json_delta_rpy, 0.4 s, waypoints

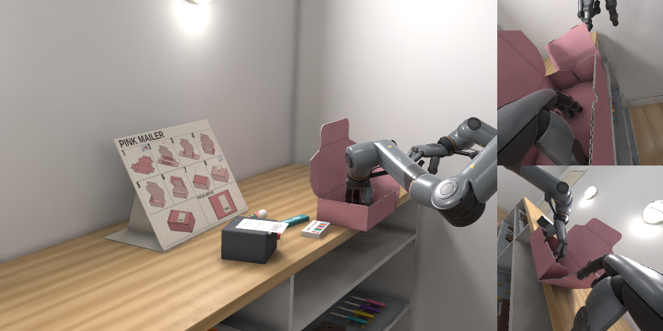R 488 -203 938, 38 30 -88, 54 69 47, 82, tips 19 -31 113, 28 96 125, 6 41 64, -13 49 116. L 549 60 869, -6 -4 -100, -48 88 0, 91, tips 17 6 124, 28 -100 125, 6 -102 124, -17 -100 121. Base. Camera -73 1748 1406, 50 -84 -22, -86 -52 2

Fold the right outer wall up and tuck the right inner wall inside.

{"right": {"position": {"x": 2.9, "y": 48.3, "z": 22.9}, "rotation": {"roll": 1.2, "pitch": 9.5, "yaw": -5.0}, "thumb": {"thumb_x": -0.1, "thumb_y": -0.1, "thumb_z": 0.0}, "index": {"index_x": 0.6, "index_y": 1.1, "index_z": -0.7}, "middle": {"middle_x": 0.0, "middle_y": -0.7, "middle_z": 0.6}, "ring": {"ring_x": 0.3, "ring_y": 0.2, "ring_z": 0.6}}, "left": {"position": {"x": -2.4, "y": -0.2, "z": -11.4}, "rotation": {"roll": 1.6, "pitch": 2.1, "yaw": -0.3}, "grip": 0.95, "thumb": {"thumb_x": 0.1, "thumb_y": -1.0, "thumb_z": 0.3}, "index": {"index_x": 0.1, "index_y": -0.2, "index_z": -0.1}, "middle": {"middle_x": 0.0, "middle_y": 0.1, "middle_z": 1.7}, "ring": {"ring_x": -0.5, "ring_y": -0.2, "ring_z": 0.1}}}
